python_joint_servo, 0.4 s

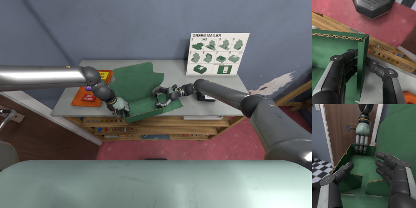R joints 59 31 -86 65 -36 65 107, 524 2 907, -28 96 -7, 94 28 21, 53, tips 0 -35 144, 23 36 146, 0 36 146, -23 38 146. L joints 95 50 -116 118 -59 -6 82, 450 201 862, 5 -17 -99, -31 94 -17, 3, tips 0 10 142, 23 -11 145, 0 -11 145, -23 -11 145. Torso joints 752. Base. Head 0 57. Camera 123 1 1465, 54 0 -84, 0 -100 0
right.servo_j([1.023, 0.542, -1.503, 1.126, -0.622, 1.127, 1.863])
right.gripper.move(0.053)
right.move_thumb(0.000, -0.035, 0.144)
right.move_index(0.023, 0.036, 0.146)
right.move_middle(0.000, 0.036, 0.146)
right.move_ring(-0.023, 0.038, 0.146)
left.servo_j([1.660, 0.875, -2.032, 2.055, -1.021, -0.104, 1.438])
left.gripper.move(0.003)
left.move_thumb(0.000, 0.010, 0.142)
left.move_index(0.023, -0.011, 0.145)
left.move_middle(0.000, -0.011, 0.145)
left.move_ring(-0.023, -0.011, 0.145)
torso.move(0.752)
base.move(0.000, 0.000, 0.000)
head.move(0.000, 0.994)

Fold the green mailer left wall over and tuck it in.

right.servo_j([1.008, 0.527, -1.519, 1.090, -0.613, 1.149, 1.849])
right.gripper.move(0.058)
right.move_thumb(0.000, -0.039, 0.145)
right.move_ring(-0.023, 0.037, 0.146)
left.servo_j([1.595, 1.135, -2.035, 2.096, -0.729, -0.031, 1.169])
left.gripper.move(0.000)
left.move_thumb(0.000, -0.011, 0.130)
left.move_index(0.023, 0.003, 0.138)
left.move_middle(0.000, 0.003, 0.138)
left.move_ring(-0.023, 0.003, 0.138)
torso.move(0.755)
